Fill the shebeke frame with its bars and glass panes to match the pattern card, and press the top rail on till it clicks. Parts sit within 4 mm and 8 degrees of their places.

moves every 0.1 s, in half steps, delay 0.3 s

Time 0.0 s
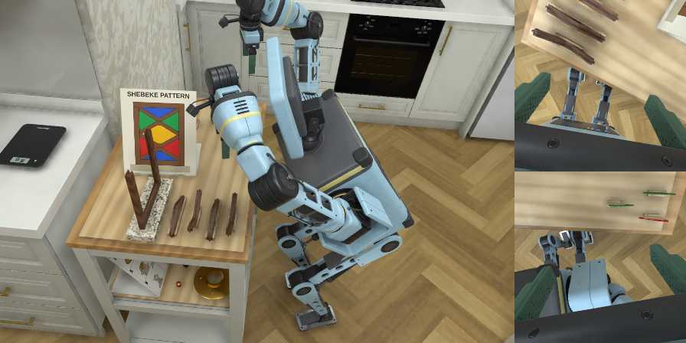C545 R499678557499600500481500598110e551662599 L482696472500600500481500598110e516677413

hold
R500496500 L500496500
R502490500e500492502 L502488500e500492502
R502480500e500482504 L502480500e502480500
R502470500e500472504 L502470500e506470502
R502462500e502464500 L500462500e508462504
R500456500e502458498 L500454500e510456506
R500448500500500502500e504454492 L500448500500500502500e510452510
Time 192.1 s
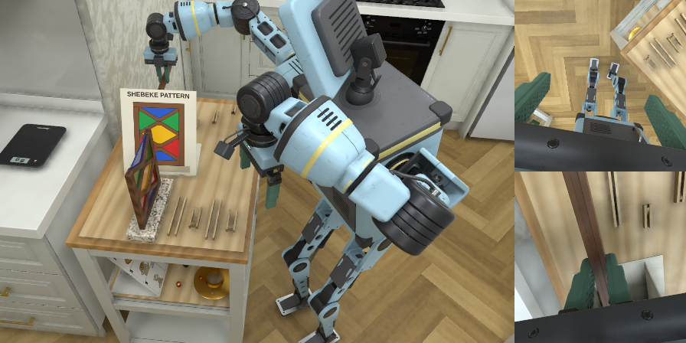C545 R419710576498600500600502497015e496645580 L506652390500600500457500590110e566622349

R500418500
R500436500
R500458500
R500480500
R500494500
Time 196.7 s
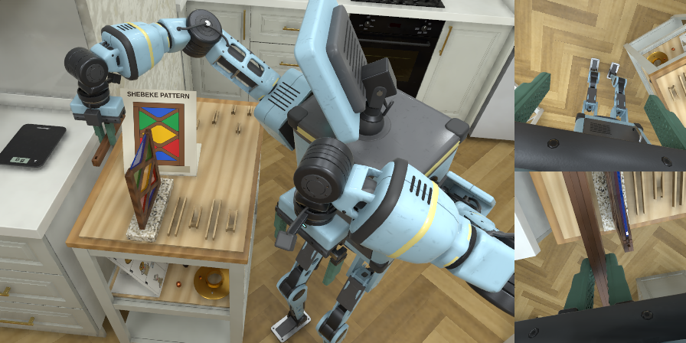C545 R410673444499600499600501493015e466623498 L526652347500600500435500576110e595622323

R500498502
hold
R498500502
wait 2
R515512513502500500500
R532524526504500499500
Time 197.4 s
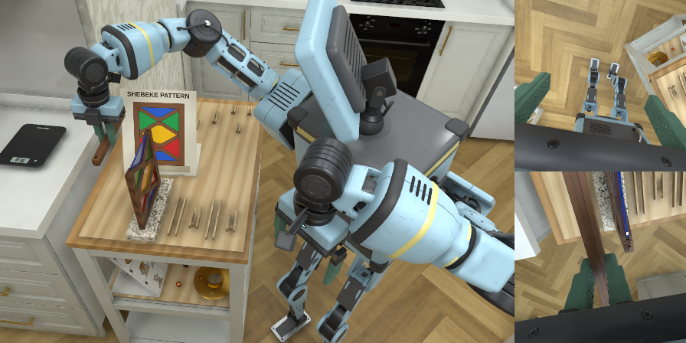C545 R410673444499600499600501493015e466623498 L526652347500600500435500576110e595622323

R545534539504500499500
R551542548506502499500
R543546538
R525544521504500499500
R510538508
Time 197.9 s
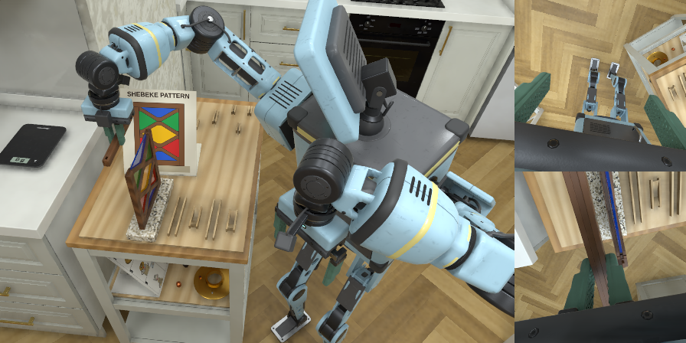C545 R415677449499600501600501493015e468623506 L526652347500600500435500576110e595622323

R502530502
R500520500
R500514502
R500508502
R499506504
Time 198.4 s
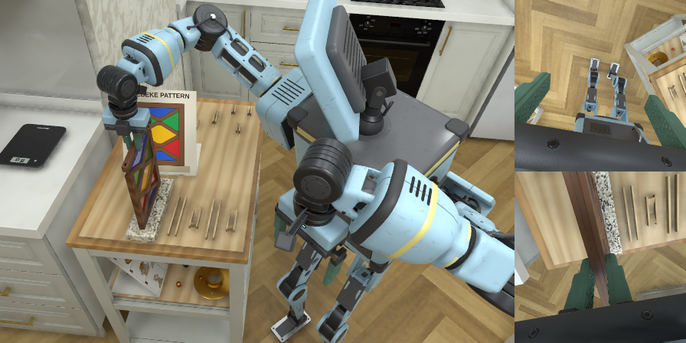C545 R422688455499600504600501492015e469627514 L526652347500600500435500576110e595622323

R499504504498500500500
R501504504494500499500
R500506502494500499500
R500508502494500501500
hold
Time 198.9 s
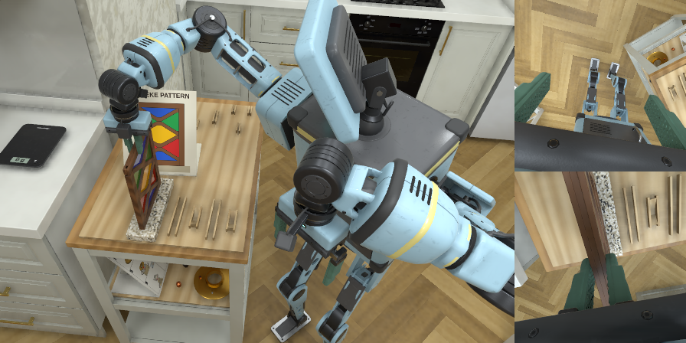C545 R422691456499600503600501492015e469628515 L526652347500600500435500576110e595622323

hold
hold
R500506500
R500510500
R500510500
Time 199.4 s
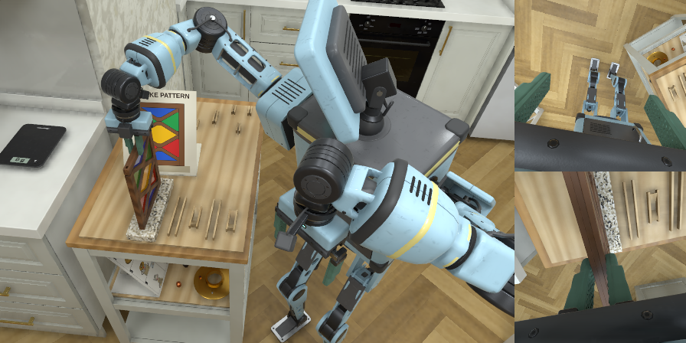C545 R422692456499600499600501492015e469630518 L526652347500600500435500576110e595622323

R498510500
R498510502
hold
hold
R498506502
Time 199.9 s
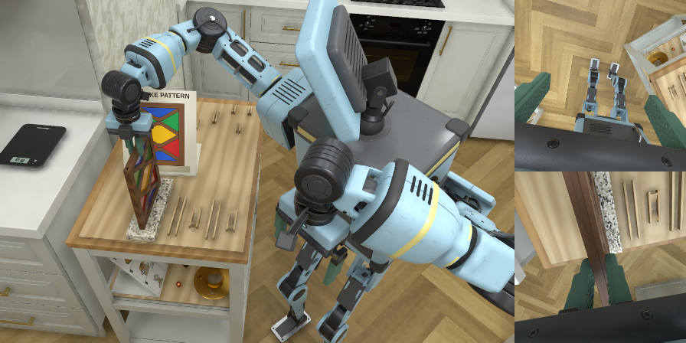C545 R422693456499600499600501492015e469630518 L526652347500600500435500576110e595622323

R498502502
R498498502
R498496500
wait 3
R498494502500500500517
hold
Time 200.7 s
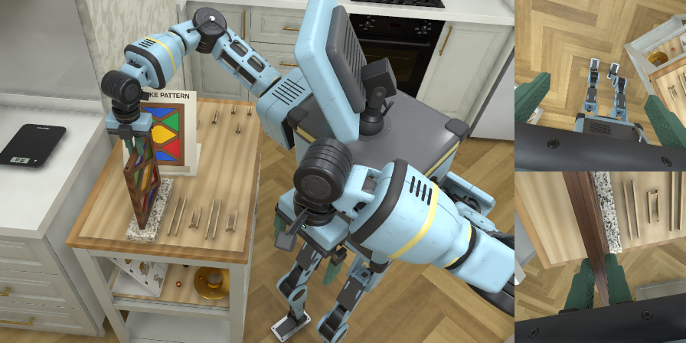C545 R422693456499600499600501492015e469630518 L526652347500600500435500576110e595622323

R500498500
hold
R502498500
R502482500
R504464501
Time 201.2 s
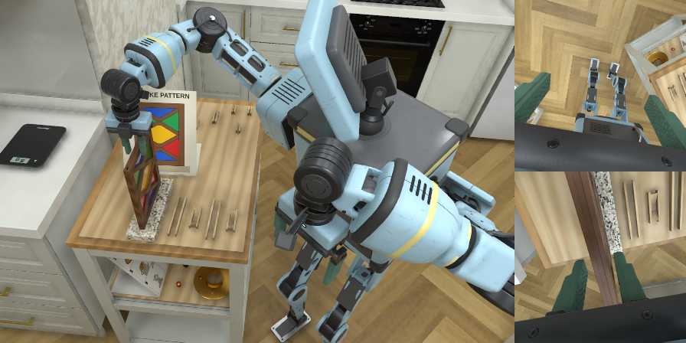C545 R422692456499600499600501492032e469630518 L526652347500600500435500576110e595622323

R519446504
R538438506
R559442510
R575454515
R580460518
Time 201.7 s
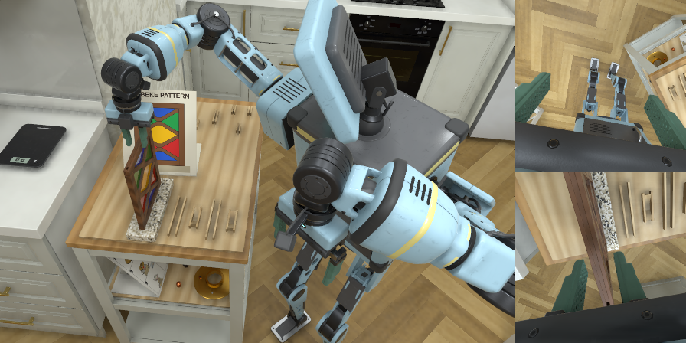C545 R423685457499600499600501492032e471628519 L526652347500600500435500576110e595622323

R581460515e529504539
R579460514e531496532
R570464513e546476523
R555472509e548466512
R538482506e538472504
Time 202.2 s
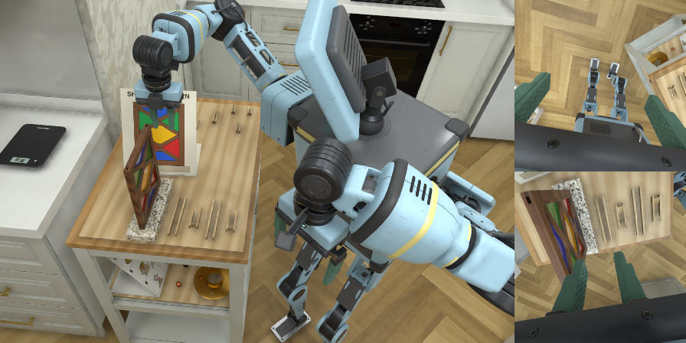C545 R445671461498600499600501492032e480626529 L526652347500600500435500576110e595622323

R517490504e523482501
hold
hold
hold
R502500500
